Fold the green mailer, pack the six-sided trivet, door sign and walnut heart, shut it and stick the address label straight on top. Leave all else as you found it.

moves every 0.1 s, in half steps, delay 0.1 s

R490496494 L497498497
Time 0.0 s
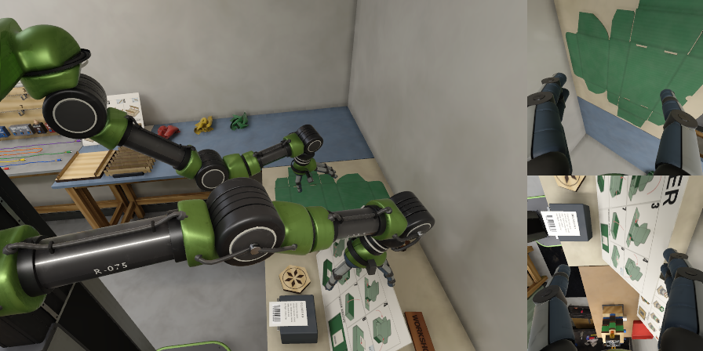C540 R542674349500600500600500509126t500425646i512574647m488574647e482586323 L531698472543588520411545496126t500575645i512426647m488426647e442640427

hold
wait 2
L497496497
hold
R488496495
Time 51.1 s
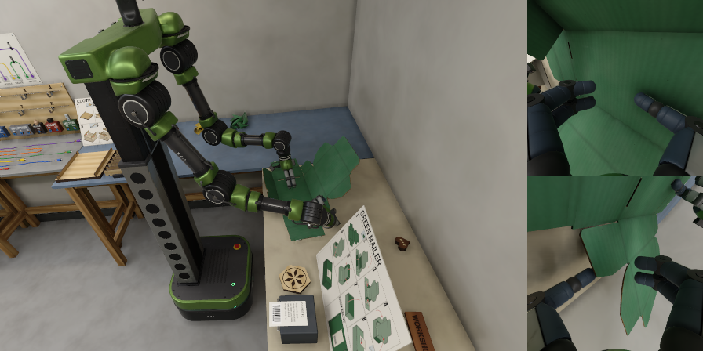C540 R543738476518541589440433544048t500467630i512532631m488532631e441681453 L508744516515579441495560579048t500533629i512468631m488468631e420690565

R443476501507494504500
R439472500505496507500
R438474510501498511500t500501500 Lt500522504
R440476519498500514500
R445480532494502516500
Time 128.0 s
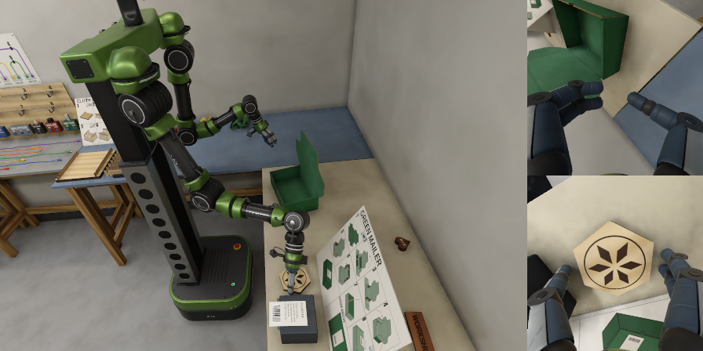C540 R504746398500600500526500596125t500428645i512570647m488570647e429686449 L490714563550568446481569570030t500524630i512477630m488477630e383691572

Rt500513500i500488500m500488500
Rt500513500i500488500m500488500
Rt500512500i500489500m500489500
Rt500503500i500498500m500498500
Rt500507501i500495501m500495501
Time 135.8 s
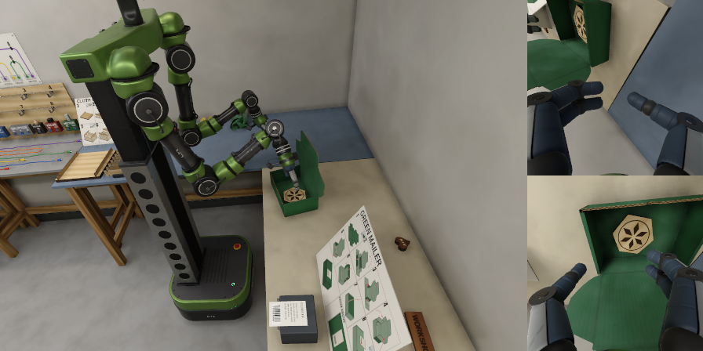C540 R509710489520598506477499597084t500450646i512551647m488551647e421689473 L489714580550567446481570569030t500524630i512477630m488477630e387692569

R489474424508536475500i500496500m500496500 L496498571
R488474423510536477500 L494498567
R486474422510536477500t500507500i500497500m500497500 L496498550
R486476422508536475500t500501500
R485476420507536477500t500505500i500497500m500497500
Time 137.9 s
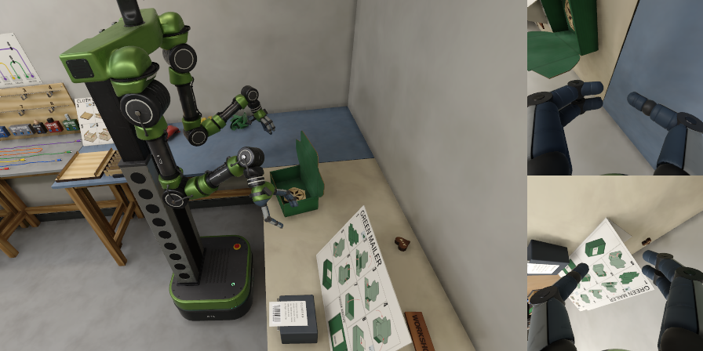C540 R500698431566572477556474579076t500453646i512546647m488546647e396692463 L488714594550568446481569570030t500524630i512477630m488477630e393692570

hold
L498498499
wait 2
R500496500 L498496499
R498484499e503486500 L498484499e500486500
R498468499e503468500 L498468499e500468500
R497452500e503452500 L497452500e500452500
R497438500e506446500 L497438500e502446501
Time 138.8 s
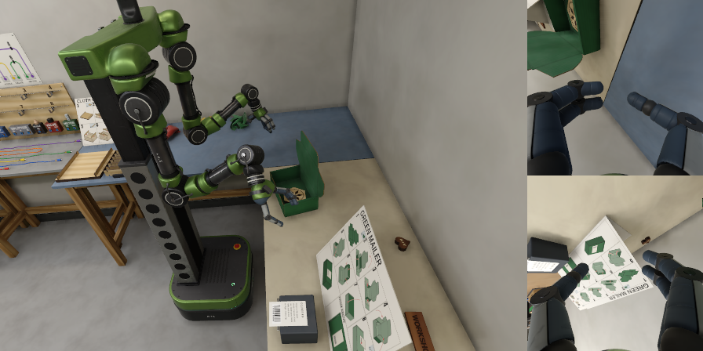C540 R500695431566572477555474579076t500453646i512546647m488546647e396691463 L489711593550568446481569570030t500524630i512477630m488477630e393690570

R497432500e507446498 L497434500e503446503
R497436500e506446500 L498436499e503446503
R497444500e503446500 L498444499e502446501
R498448499e500446500 L498448499e500446500
R498448499e500446500 L497446500e500446500
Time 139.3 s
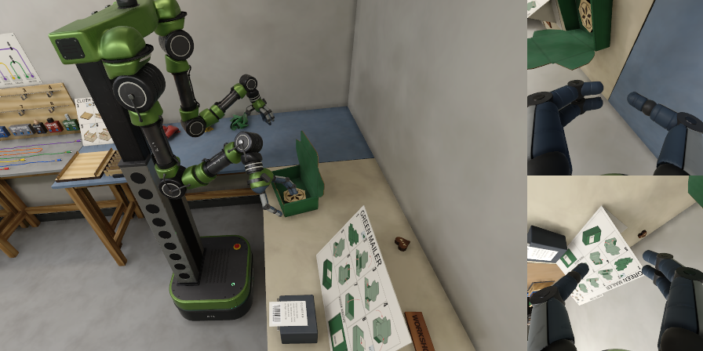C540 R500682431566572477555474579076t500453646i512546647m488546647e397679463 L488698593550568446481569570030t500524630i512477630m488477630e394679571

R497446500e503446500 L497444500e500446500
R497446500e500446500 L497446500e500446500
R497448500e500446500 L497448500e498446499
R497458500e494446500 L497458500e497446497
R497472500e494460500 L497472500e497460497
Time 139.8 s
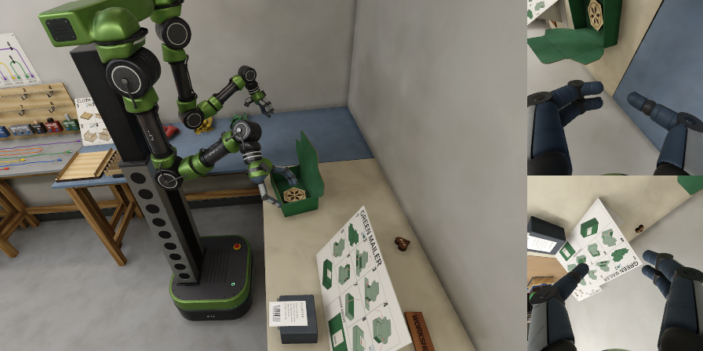C540 R500672431566572477555474579076t500453646i512546647m488546647e397668463 L488688593550568446481569570030t500524630i512477630m488477630e394668571

hold
hold
hold
hold
R498498499 B500497502
L498498499 B500492508
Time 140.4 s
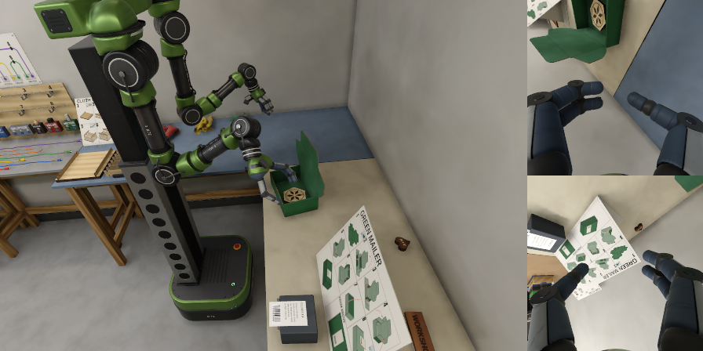C540 R500669431566572477556474579076t500453646i512546647m488546647e396663463 L488685593550568446481569570030t500524630i512477630m488477630e393663570

B500484515
B500477522
B500469529
B500463535
B501457541
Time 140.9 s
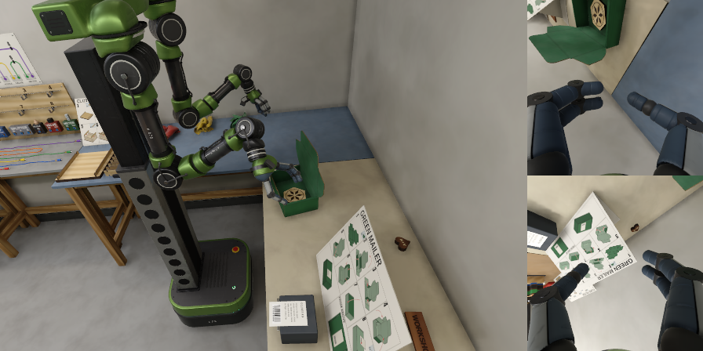C540 R506669430567572482550474583076t500453646i512546647m488546647e400663455 L483685591553568449477569568030t500524630i512477630m488477630e389663561

B501451547
B501446552
B502442556
B503438559
B502435562
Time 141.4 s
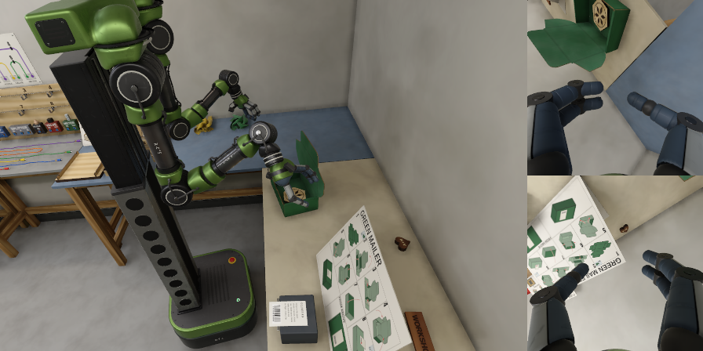C540 R521669427569572494534474590076t500453646i512546647m488546647e413663432 L470685582562568460465570563030t500524630i512477630m488477630e383663535

B502434564
B503433565
B503432565
B502432564
B502434563
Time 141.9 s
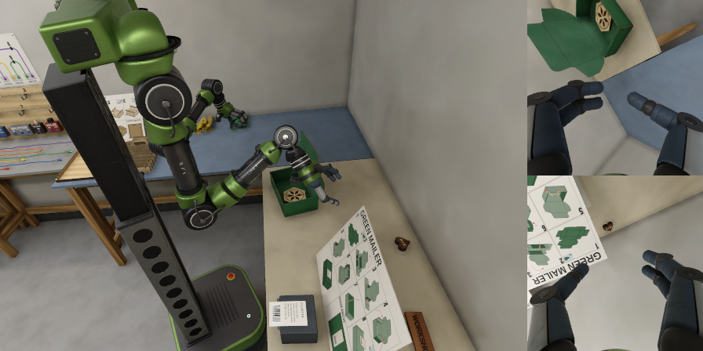C540 R542669428569572511511474596076t500453646i512546647m488546647e436663407 L455685565570568476451569552030t500524630i512477630m488477630e382663500

B503437561
B502440558
B502443555
B501447550
B501453545
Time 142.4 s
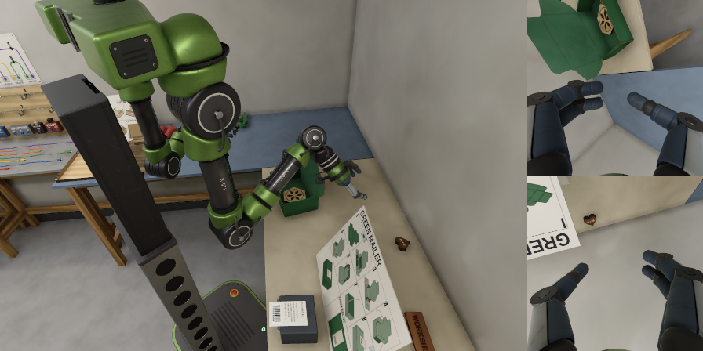C540 R562669433564572527489474596076t500453646i512546647m488546647e462663389 L446685547573568493440569540030t500524630i512477630m488477630e389663467

B501459540
B501465534
B500472527
B500479520
B500487513
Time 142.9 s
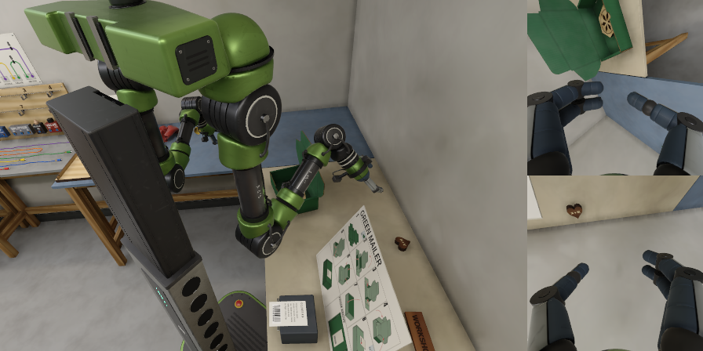C540 R573669439560572536476474593076t500453646i512546647m488546647e481663381 L442685535573568503435569531030t500524630i512477630m488477630e397663448

B500494506
hold
hold
hold
hold
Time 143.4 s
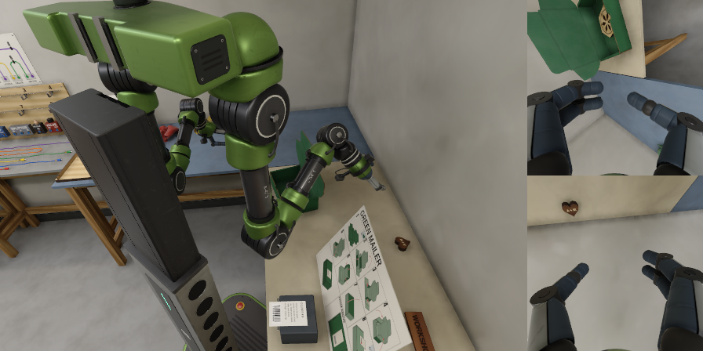C540 R575669441559572537474474593076t500453646i512546647m488546647e484663380 L441685534573568505434569529030t500524630i512477630m488477630e399663445

hold
R515502476507512501500
R530502457516524503500
R540504442521534503500
R544506435523538504500
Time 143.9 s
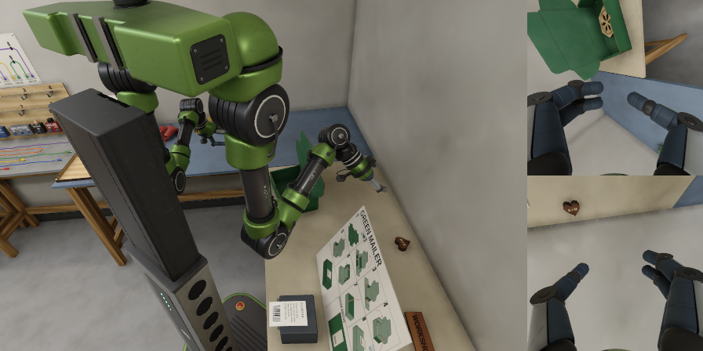C540 R577670438560571536479471593076t500453646i512546647m488546647e484663380 L441685534573568505434569529030t500524630i512477630m488477630e399663445

R542510431523540504500
R542512428523540504500
R540514424523540504500
R539516422522540506500
R536520420522540506500
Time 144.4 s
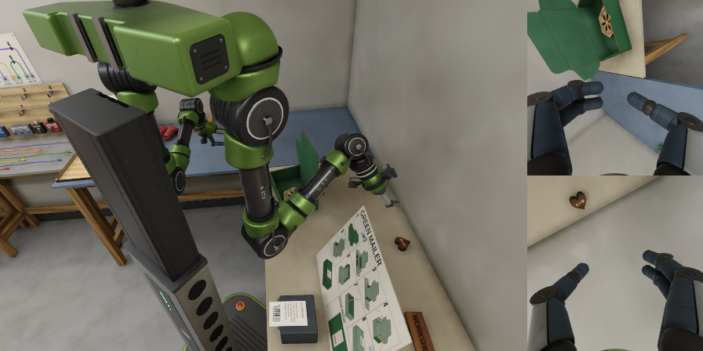C540 R586672424568567530506455589076t500453646i512546647m488546647e484663380 L441685534573568505434569529030t500524630i512477630m488477630e399663445

R533522420522540506500
R530524417522540506500
R527524415522540506500
R524526412522538506500
R523528411522538506500
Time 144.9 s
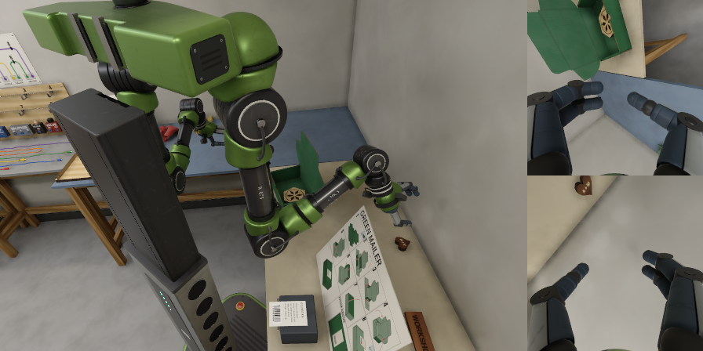C540 R594676407572567521532442575076t500453646i512546647m488546647e485663381 L441685534573568505434569529030t500524630i512477630m488477630e399663445

R520530408522538506500
R518530407523540507500
R517532405523538507500
R515534404523538507500
R511538403525538508500
